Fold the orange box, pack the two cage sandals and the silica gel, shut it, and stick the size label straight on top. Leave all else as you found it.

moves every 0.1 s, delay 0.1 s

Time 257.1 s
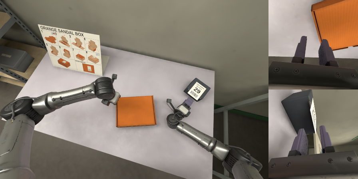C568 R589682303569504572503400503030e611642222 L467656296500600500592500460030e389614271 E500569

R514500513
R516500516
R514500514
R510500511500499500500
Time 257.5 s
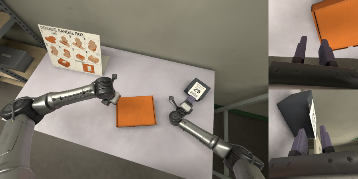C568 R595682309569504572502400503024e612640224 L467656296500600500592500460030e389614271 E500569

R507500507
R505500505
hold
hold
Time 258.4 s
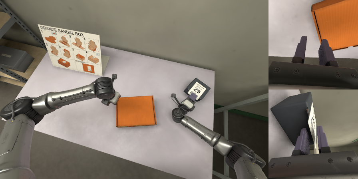C568 R597682312569504573503400503017e612639225 L467656296500600500592500460030e389614271 E500569

hold
hold
hold
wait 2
R499500499
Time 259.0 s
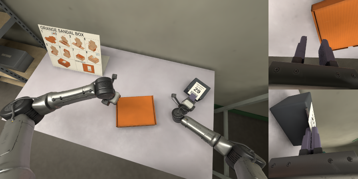C568 R597682312569503573502400502000e612639225 L467656296500600500592500460030e389614271 E500569

R499499499
R497496497
R496493495
R493488493
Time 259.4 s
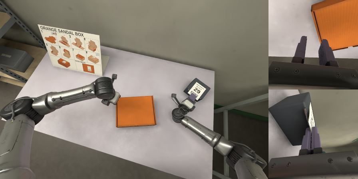C568 R596680311569504573503400503000e613639224 L467656296500600500592500460030e389614271 E500569

R493482493
R492476491
R490471490499500501500
R485466488497499503500e512490498
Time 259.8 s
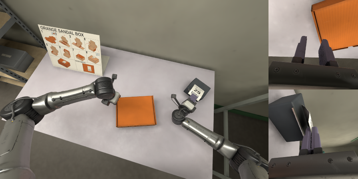C568 R593670307568505573503400504000e616637222 L467656296500600500592500460030e389614271 E500569

R478465488495497504500
R465477486495492503500
R451491483495488503500
R442500481495486503500
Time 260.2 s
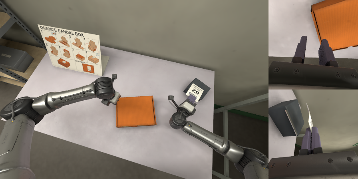C568 R578660301560514579508401512000e617636221 L467656296500600500592500460030e389614271 E500569

R440501481496485503500e483514500
R440502482497484502500e482514501
R441501482498483502500e480515500
R440502481499483501500e478515499
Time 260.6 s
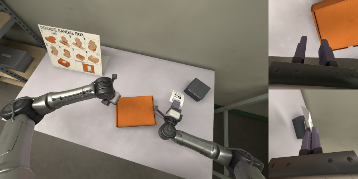C568 R553660293540520589508402519000e610643221 L467656296500600500592500460030e389614271 E500569

R440501480501483501500e476515500
R440501481502484500500e474515501
R440501481503484500500e473515502
R440500481505484500500e472514503
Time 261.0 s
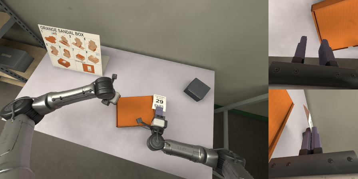C568 R530661285520519596504402519000e601648221 L467656296500600500592500460030e389614271 E500569

R442500481506484499500e472512503
R453500485505487499500e476509503
R466500489504491500500e482506503
R482500495502495500500
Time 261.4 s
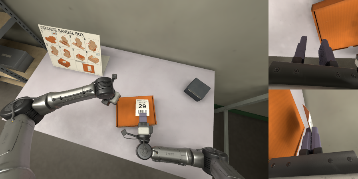C568 R507661278499511599500401511000e588654222 L467656296500600500592500460030e389614271 E500569

hold
hold
R501500500
hold
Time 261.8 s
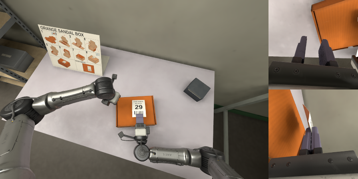C568 R505661277497511599500401511000e587654222 L467657296500600500592500460030e389614271 E500569

hold
R501505500 L508501500
R501510500499499500500 L519502500
R502515501498498500500 L531503500500499500500
R502518501498498500500 L538503501
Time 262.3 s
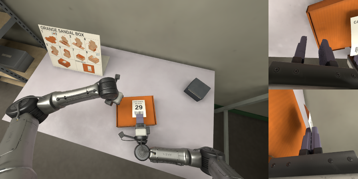C568 R505664277496512599500401512000e588654222 L474657296500600500592500460030e396617274 E500569

R502516501498498500500 L541503500500499500500
R501512500 L541504500500499500500
R500510499498499500500 L541504500500499500500
R500511497498500499500 L540505500500499500500
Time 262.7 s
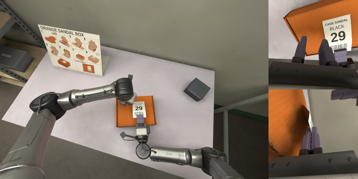C568 R506670277494515599499401515000e589653221 L492659296500600500592500462030e412621279 E500569

R500511497497500499500 L536509500
R500510497495500500500 L529515500500499500500
R500509498495500500500 L517525499e516508498
R499507498496500500500 L506533498
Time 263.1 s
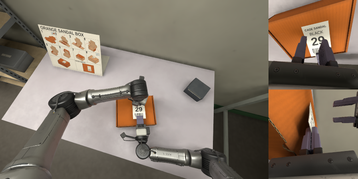C568 R506675276494520598499402520000e588654220 L504666296499600500593500463030e424624280 E500569

R499504498497500500500 L500532497
L500525497
L501517499
L500512501
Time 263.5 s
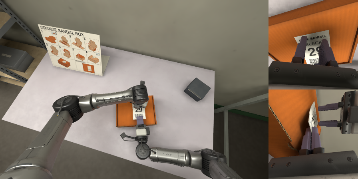C568 R506675276495523597499403523000e588654220 L505677295500600500593500463030e425628277 E500569

L499509501
L499507500
hold
R499500500500500500512 L499506499
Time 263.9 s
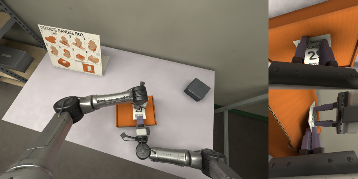C568 R506676276495523597499403523000e589654220 L505678296500600500593500463030e425628277 E500569

R499499499
R500498499
R500497499
R500497499
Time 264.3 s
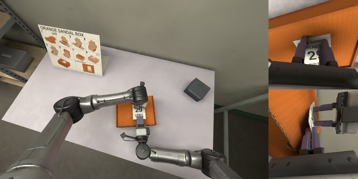C568 R506675276495523597499403523005e588654220 L505678296500600500593500463030e425628277 E500569

R500498497
R500499495 L499506499
R500498492e502499499
R501497489e502499498
